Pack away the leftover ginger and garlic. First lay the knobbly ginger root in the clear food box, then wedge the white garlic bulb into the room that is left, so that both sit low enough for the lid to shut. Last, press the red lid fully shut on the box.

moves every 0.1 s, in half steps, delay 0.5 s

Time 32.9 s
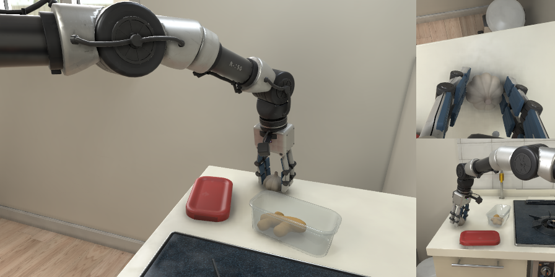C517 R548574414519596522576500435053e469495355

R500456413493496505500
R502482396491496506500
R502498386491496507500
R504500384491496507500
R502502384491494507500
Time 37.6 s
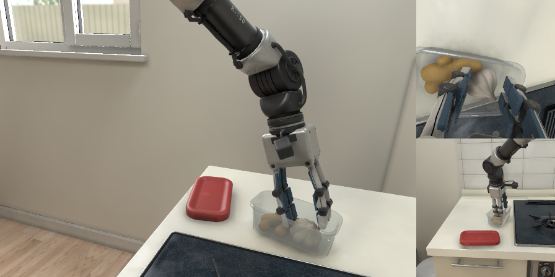C517 R548567359528594481577466446044e466465341

hold
hold
R500484502500500500503
R500466502500500500511
R499456504503500504500
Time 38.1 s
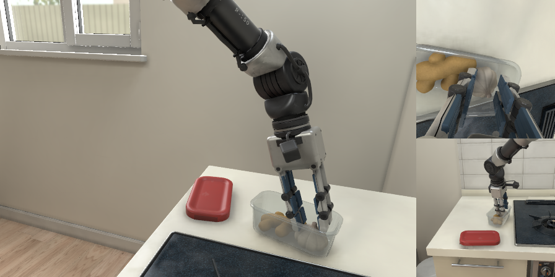C517 R550567357528594481577466446034e467466340

R494462503505500507518
R495472505508500513500
R495476505508500515519
R493480505511500517500
R495480507510500515517
R493480507511500517500
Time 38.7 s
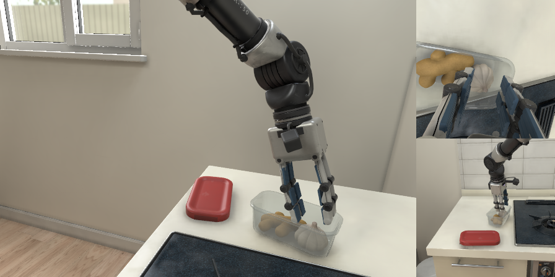C517 R549561358527595482578468446046e466463339

R493480507511500517520
R493480507511500517500
R493480507510500515515
R493482507510500515500
R495484507510500513500
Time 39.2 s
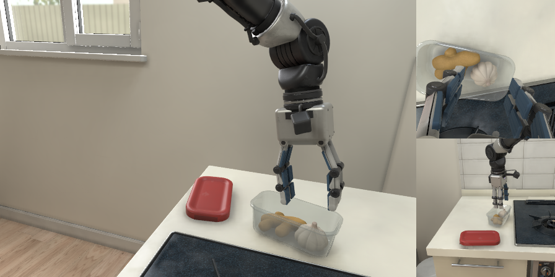C517 R548556359515598489581481444074e468464336

hold
R498496500
hold
hold
hold
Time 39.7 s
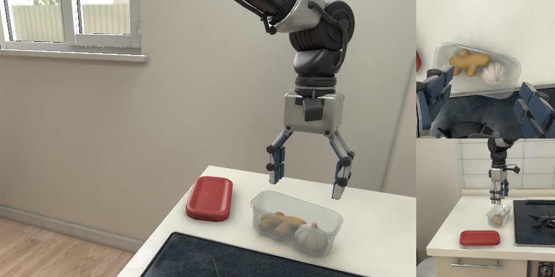C517 R546551361502600498582497443100e470467334

R485504510500496500500
R467508523500490500505
R441512540500482500500
R425512550500476500510
R410516557500470500500
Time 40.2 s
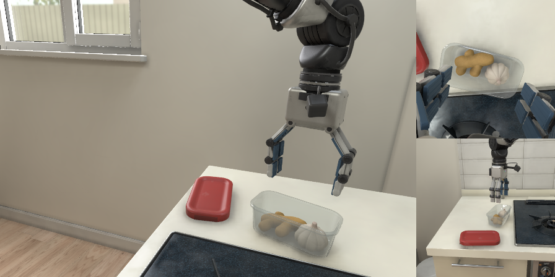C517 R546550361500600500582500443100e470467334

R404516562500468500505
R404518562500470502500
R406518561500470502507
R410526559500468502500
R416534556500470502500
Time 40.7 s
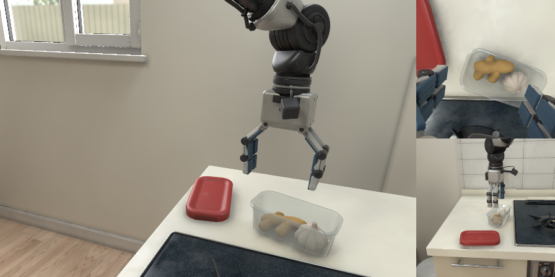C517 R532553370500600500590500457111e463458338

R436552543500478502500
R460564527
R481566511
R494554503
R498532500
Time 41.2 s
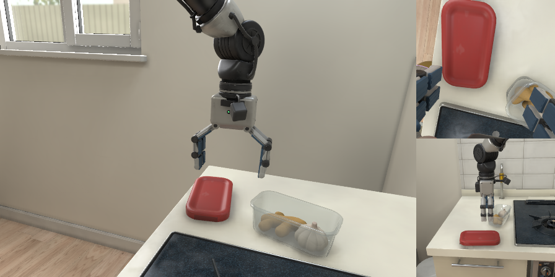C517 R510558385500600500598500481120e453450346

hold
hold
hold
R501506508506498499495
R502512516510498498493
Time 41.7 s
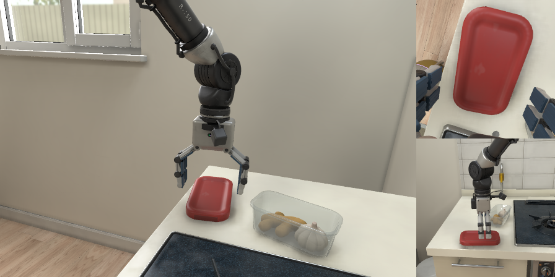C517 R505572388500600500599500486120e454455350

R503520522510500498500
R504526524
R503528520504500499500
R502526512
hold
R500506500
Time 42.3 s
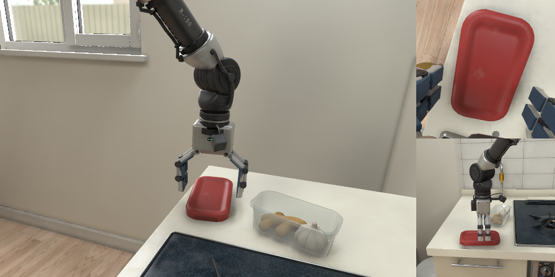C517 R505573390500600504599500487113e454456351

hold
R500500498500500500460
R500500500500500500460
R500500500500500500460
R500500500500500500460
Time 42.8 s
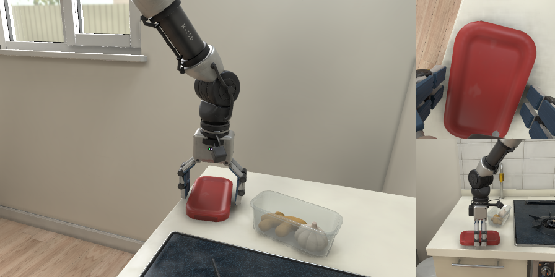C517 R505578393500600506599500486113e456460352

R500500500500500500460
R500500500500500500490
R500500500500500500490
R500500500500500500490
hold
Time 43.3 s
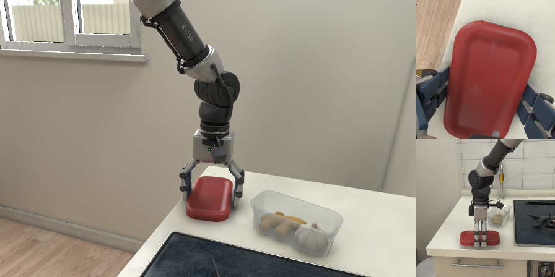C517 R505579393501600506599500486097e456460352

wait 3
R500482500
R500458500
R500426500
R502406498500498500500
R513400492500492498500
R527406480498482498500
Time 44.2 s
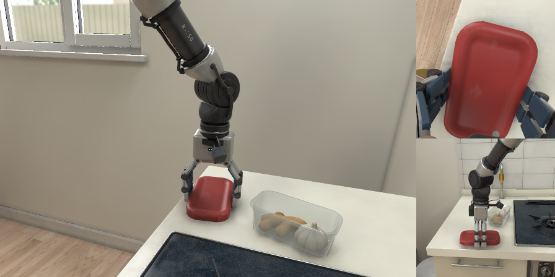C517 R505578393500600506599500486097e456459352

R552438459499462494500
R572472440499442492500
R586494428498430488500
R589500425496426488500
R589500425496426486500
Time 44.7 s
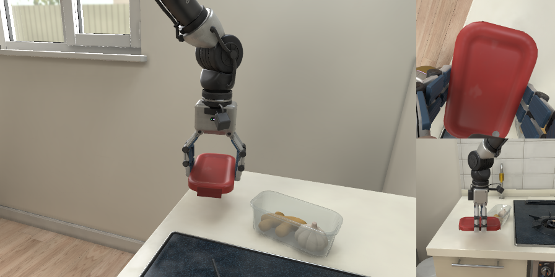C517 R507557392502600506600499492097e450449347

R589500425494428487500
R588502427494430487500
R579504435494434489500
R556516455497454492500
R534526472497474494500
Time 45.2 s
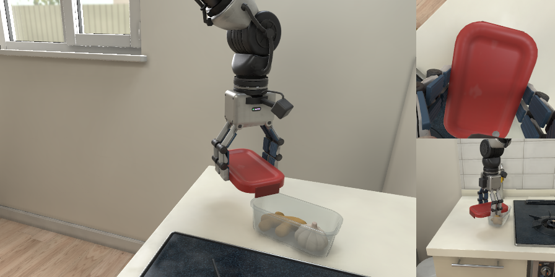C517 R526553376506600506589492545097e458451339

R515522490
hold
hold
hold
hold
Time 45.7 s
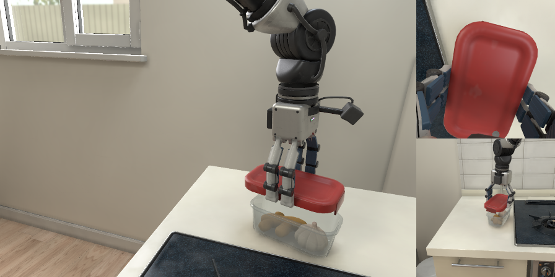C517 R543556362510599507559489580097e466458332

hold
R500512500
R500526500500498500500
R500536500
R500534500
R502522502
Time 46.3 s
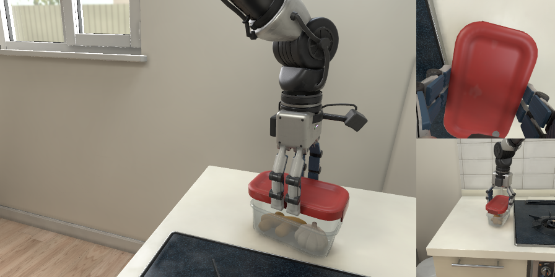C517 R543557362511599506558489580097e466459332

R506510501
R509500503
R508500501
R508500501499500504500
R506504501497500507500
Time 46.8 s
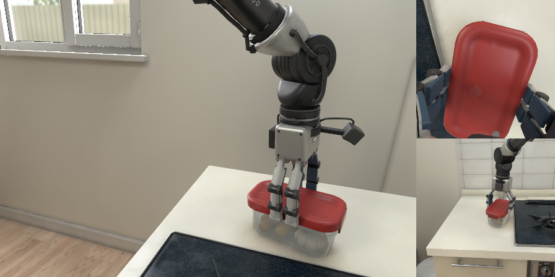C517 R543564362511599506558489581097e468462333

R504506501494500511500
R502508502494500511500
R502510502492500511500
R502508502494500511500
R502504500
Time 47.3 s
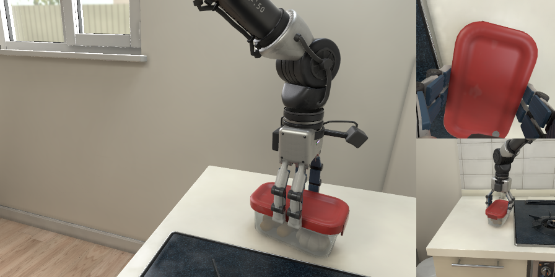C517 R545564362508600505558491581097e470466333

hold
hold
hold
R500506500498498500500
R500512500
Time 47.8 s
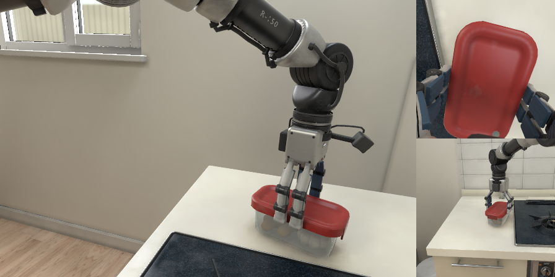C517 R546566362499600500558500581097e473475335

R500516502
R500516500
R500520500
R500522500
R500522500
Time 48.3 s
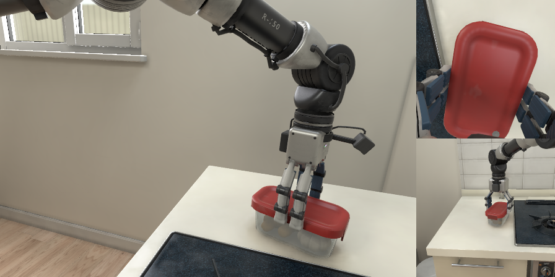C517 R546567362499600500558501582097e473476335

hold
hold
R500512500
R500502500
R500496500
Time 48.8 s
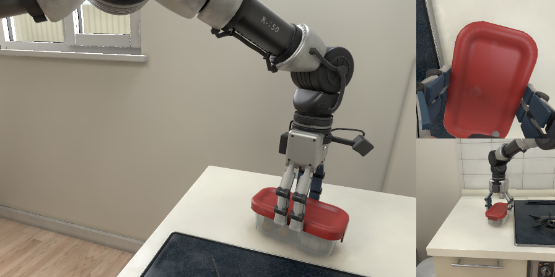C517 R546567362500600500558500582097e474476336

R500490500
hold
hold
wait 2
R500502500
R500506500500500500515
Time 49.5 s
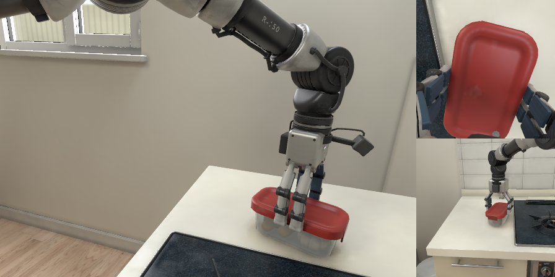C517 R546567362499600500558501582097e473475335

R500508500
hold
hold
hold
hold
R500496500
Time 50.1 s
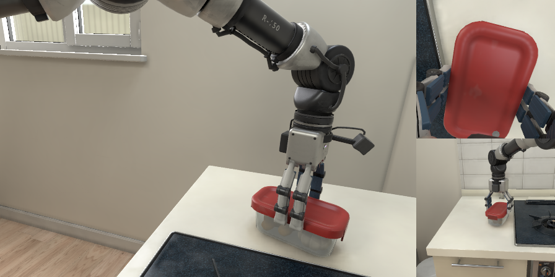C517 R546567362499600500558501582099e474476336

R500484500
R498466500500500500504
R494446499
R487432496500500500506
R481422493
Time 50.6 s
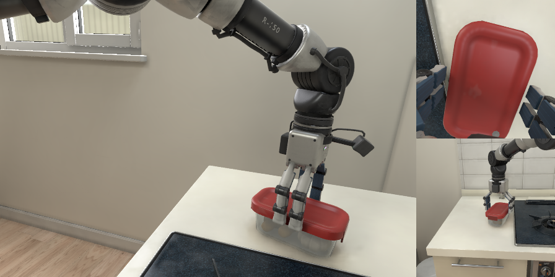C517 R546567362499600500558501582112e474476336

R474420490
R476432490
R481450493500500500500
R489474496
hold
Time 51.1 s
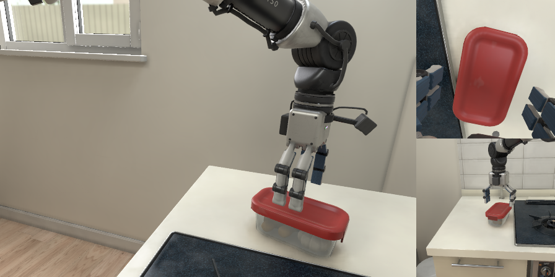C517 R544554362500600500558500582118e470467334

hold
hold
hold
hold
hold
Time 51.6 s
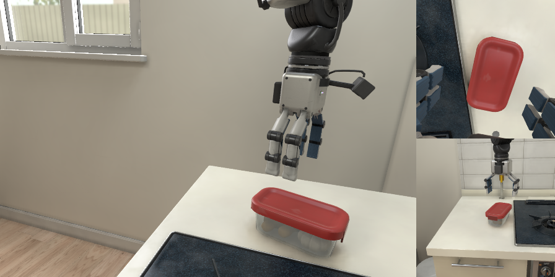C517 R540544360500600500558500582118e465458333

hold
hold
hold
hold
hold
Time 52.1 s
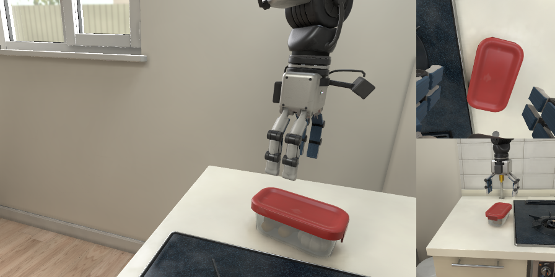C517 R540544360500600500558500582118e466458333

hold
hold
hold
hold
hold
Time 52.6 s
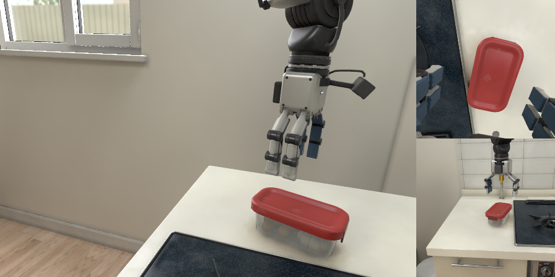C517 R540544360500600500558500582118e466458333

done
